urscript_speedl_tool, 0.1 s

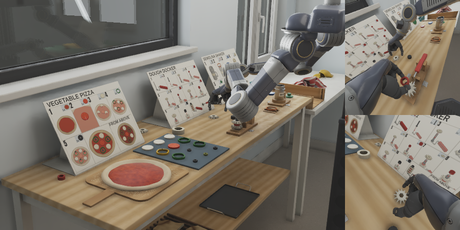R 238 658 2165, -8 94 -33, -97 0 23, 44, tips 15 6 125, 15 87 125, 6 44 74, -10 40 66, -22 39 60. L 304 571 1942, 34 94 9, 30 -1 -96, 12, tips 16 -28 124, 15 -66 125, 7 -44 66, -10 -42 59, -22 -41 53. Base. Camera 713, 0 31 95, 100 0 0

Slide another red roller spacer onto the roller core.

speedl(in_tool([0.000, 0.000, 0.000, 0.00, 0.00, 0.00]), a=5) # right
rq_move(138) # right
set_thumb([0.000, 0.000, 0.000]) # right
set_index([0.000, 0.000, 0.000]) # right
set_middle([0.000, 0.000, 0.000]) # right
set_ring([0.000, 0.000, 0.000]) # right
set_little([0.000, 0.000, 0.000]) # right
speedl(in_tool([-0.018, -0.001, 0.045, 0.00, 0.00, 0.00]), a=5) # left
rq_move(255) # left
set_thumb([0.000, 0.000, 0.000]) # left
set_index([0.000, 0.000, 0.000]) # left
set_middle([0.000, 0.000, 0.000]) # left
set_ring([0.000, 0.000, 0.000]) # left
set_little([0.000, 0.000, 0.000]) # left
set_base([0.000, 0.000, 0.00])
